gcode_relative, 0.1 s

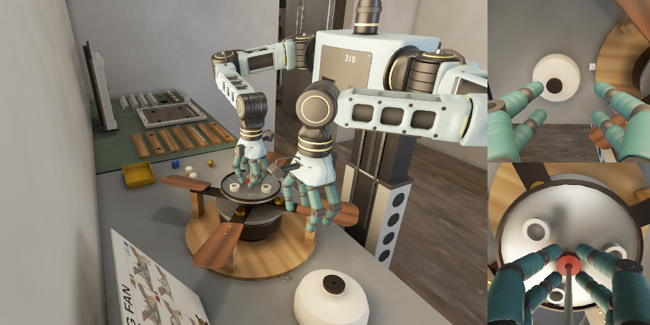R 391 -17 172, 0 0 -100, -34 94 0, 15, tips 19 -16 131, 19 16 131, -19 16 131, -19 -16 131. L 416 282 259, 0 0 -100, -1 -100 0, 55, tips 19 36 131, 19 -35 131, -19 -35 131, -19 36 130. Base. Camera 746 686 631, -38 -80 -46, -90 43 -1

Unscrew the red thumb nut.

T1 G91 G1 X0.0 Y0.0 Z0.0 A0.0 B0.0 C0.0 S15.1
T2 G91 G1 X0.0 Y0.0 Z0.0 A0.0 B0.0 C0.0 S54.6
